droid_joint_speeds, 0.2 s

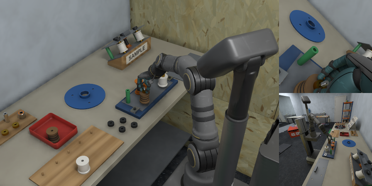R joints 38 15 1 102 30 32 -48, 480 -242 96, 0 0 -100, 98 -18 0, 15, tips 13 25 105, 20 53 105, 5 53 105. Torso joints 479. Base. Camera -225 753 1012, 47 -64 -61, -81 -58 -2

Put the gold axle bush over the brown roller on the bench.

[0.00, 0.00, 0.00, 0.00, 0.00, 0.00, 0.00, 1.00, 0.000, 0.030, -0.012, 0.000, -0.012, -0.005, 0.000, -0.014, -0.007, 0.000, 0.000, 0.000, 0.00]
